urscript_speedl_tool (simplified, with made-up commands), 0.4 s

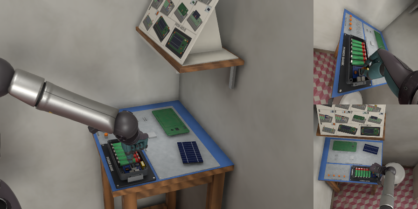R -82 710 972, 1 100 5, 15 -5 99, 0, tips 15 36 125, 16 57 126, 7 43 70, -10 41 61, -21 40 55. Base. Camera 771, 0 47 89, 100 0 0

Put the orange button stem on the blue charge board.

speedl(in_tool([0.012, -0.014, 0.014, 0.00, 0.00, -0.03]), a=5)
rq_move(254)
set_thumb([0.000, 0.000, 0.000])
set_index([0.000, 0.000, 0.000])
set_middle([0.000, 0.000, 0.000])
set_ring([0.000, 0.000, 0.000])
set_little([0.000, 0.000, 0.000])
set_base([0.000, 0.000, 0.000])
